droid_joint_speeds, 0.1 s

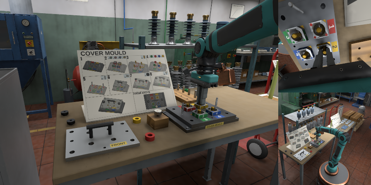R joints 28 -12 120 0 72 77, 467 -218 60, 0 0 -100, 97 -26 0, 13. Base. Camera 81 434 315, 75 -60 -30, -62 -78 1

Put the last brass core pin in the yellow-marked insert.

[0.00, 0.00, 0.00, 0.00, 0.00, 0.00, 0.79, 0.000, 0.000, 0.00]
